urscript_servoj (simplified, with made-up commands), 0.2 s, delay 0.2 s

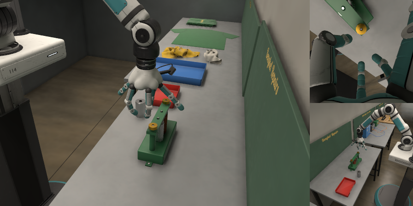R joints -7 34 101 0 45 97, 600 66 234, -1 0 -100, 1 -100 0, 59, tips 0 -44 147, 113 -37 129, 20 28 147, -20 28 147, -113 -37 129. Torso joints 855. Base. Camera 909 -592 676, -33 80 -50, 92 40 3
servoj([-0.1209, 0.5906, 1.7620, -0.0011, 0.7940, 1.6859])
rq_move(160)
set_thumb([0.000, -0.044, 0.147])
set_index([0.113, -0.037, 0.129])
set_middle([0.020, 0.028, 0.147])
set_ring([-0.020, 0.028, 0.147])
set_little([-0.113, -0.037, 0.129])
set_torso([0.855])
set_base([0.000, 0.000, 0.0000])

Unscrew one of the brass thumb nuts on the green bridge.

servoj([-0.1713, 0.6931, 1.6764, -0.0064, 0.7764, 2.4463])
rq_move(185)
set_thumb([0.000, -0.035, 0.145])
set_index([0.112, -0.036, 0.130])
set_middle([0.017, 0.023, 0.145])
set_ring([-0.017, 0.023, 0.145])
set_little([-0.112, -0.036, 0.130])
